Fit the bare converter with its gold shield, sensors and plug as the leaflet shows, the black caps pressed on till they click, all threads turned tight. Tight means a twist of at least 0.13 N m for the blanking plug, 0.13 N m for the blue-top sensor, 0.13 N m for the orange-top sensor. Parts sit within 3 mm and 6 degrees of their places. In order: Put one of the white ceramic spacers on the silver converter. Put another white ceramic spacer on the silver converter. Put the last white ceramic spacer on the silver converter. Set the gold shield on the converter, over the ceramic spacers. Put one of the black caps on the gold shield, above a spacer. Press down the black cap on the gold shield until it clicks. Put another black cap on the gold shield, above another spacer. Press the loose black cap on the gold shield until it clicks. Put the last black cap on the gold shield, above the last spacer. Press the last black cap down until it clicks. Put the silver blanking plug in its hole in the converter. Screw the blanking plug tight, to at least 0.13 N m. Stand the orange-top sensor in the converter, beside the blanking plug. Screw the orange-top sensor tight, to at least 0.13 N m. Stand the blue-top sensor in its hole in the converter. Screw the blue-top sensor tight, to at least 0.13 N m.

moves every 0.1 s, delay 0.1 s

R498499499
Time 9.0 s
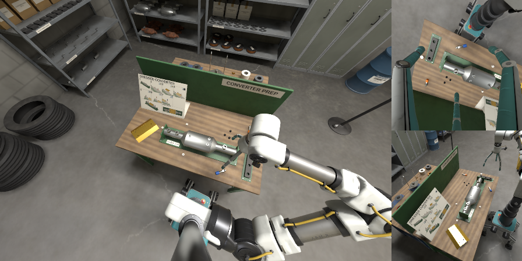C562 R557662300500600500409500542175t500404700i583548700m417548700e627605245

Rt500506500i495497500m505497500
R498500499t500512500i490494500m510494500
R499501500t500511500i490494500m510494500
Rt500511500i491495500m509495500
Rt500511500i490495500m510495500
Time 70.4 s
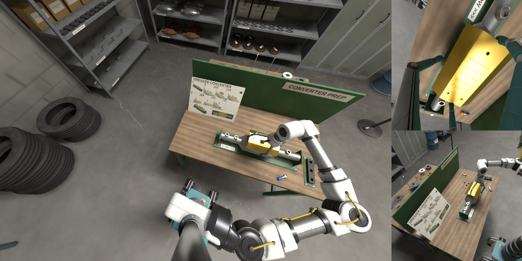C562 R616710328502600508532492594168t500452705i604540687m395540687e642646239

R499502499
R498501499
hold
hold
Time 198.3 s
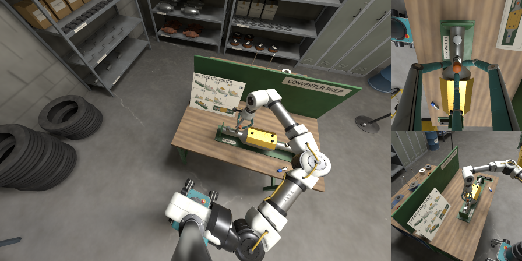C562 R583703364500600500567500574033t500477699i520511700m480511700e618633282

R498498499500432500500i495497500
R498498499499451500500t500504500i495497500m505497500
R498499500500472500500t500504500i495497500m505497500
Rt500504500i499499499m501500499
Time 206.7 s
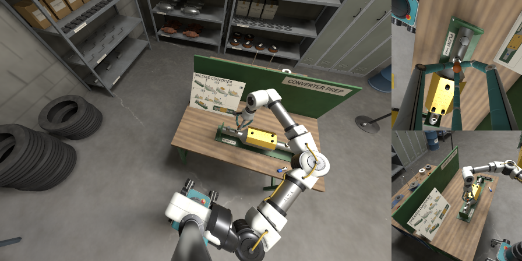C562 R582703364500600500556500583018t500485699i514508699m487507699e618634282

R498498500500574499500
R499499499501574499500
R499499500501574499500t500508497i488495496m511494496
R499498500501574500500m511493496e499492498
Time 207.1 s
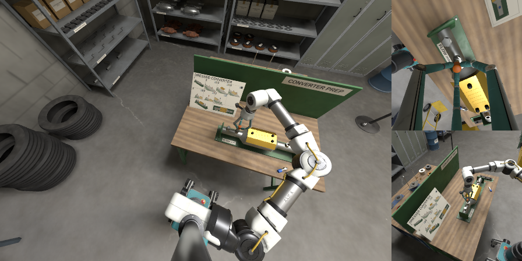C562 R582703364500600500599500514018t500485699i514508699m487507699e617632282

R499498500500574500500i487495496
R499498500500574500500t500509497i486494495m513493495
R499498499500574500500t500510497i487494495
R499498499500574499500
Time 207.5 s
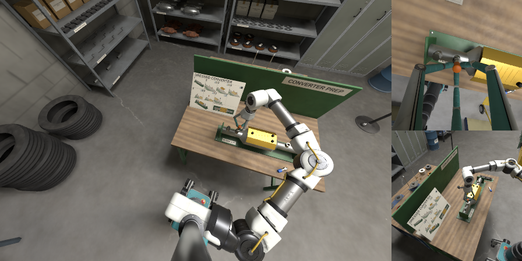C562 R582703364500600500577500436018t500485699i513508699m487507699e616629282

R499498499500574499500i487493495
R499498499500574499500e497491499
R499498499501574500500
R499498499501574500500
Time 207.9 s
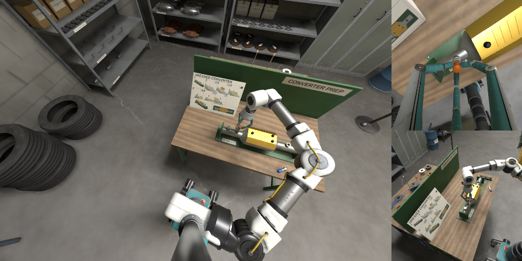C562 R582703364500600500505500400018t500485699i513508699m487507699e616627281

R499498499500574500500
R499498499500574500500
R499498499500574500500e496490499
R499498499500573499500
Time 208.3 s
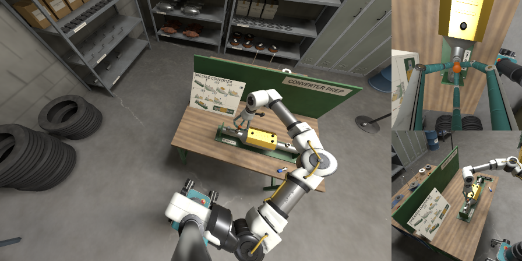C562 R582703364500600500429500429018t500485699i513508699m487507699e615624280

R499498499500573499500
R499498499500574500500
R499498499500574500500
R499498499500574500500
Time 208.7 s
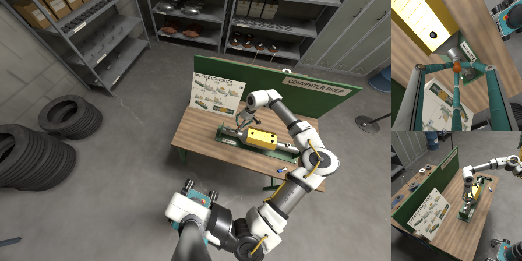C563 R583703364500600500400500504018t500485698i513509699m487507699e614621280

R498498499500574500500e493488500
R498497499500574500500
R498497499500561500500
R498497499500539500500
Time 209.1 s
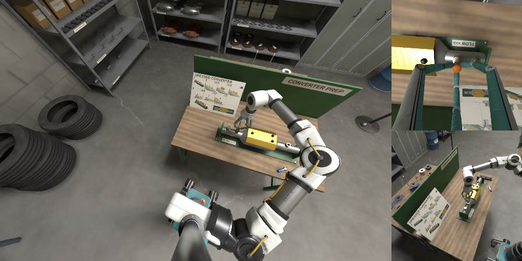C562 R583703364500600500436500577018t500485699i514508699m487507699e611617280

R498498499500519500500
hold
hold
hold
